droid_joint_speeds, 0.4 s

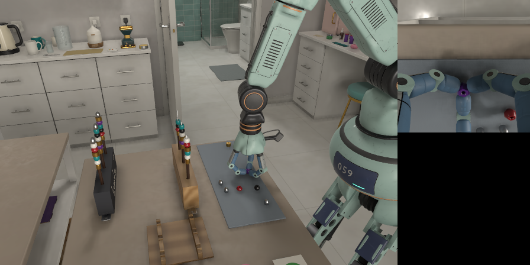R joints 21 28 125 10 19 -74, 339 -144 4, 0 0 -100, 73 68 0, 10, tips 0 -13 131, 11 6 131, -12 6 131. Torso joints 254. Base. Camera 816 456 562, -41 -78 -48, -88 48 -3

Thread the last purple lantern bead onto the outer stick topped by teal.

[0.08, -0.26, -0.25, -0.14, 0.51, 0.08, 1.00, 0.000, 0.000, 0.000, 0.000, 0.000, 0.000, 0.000, 0.000, 0.000, 0.000, 0.000, 0.000, 0.000]
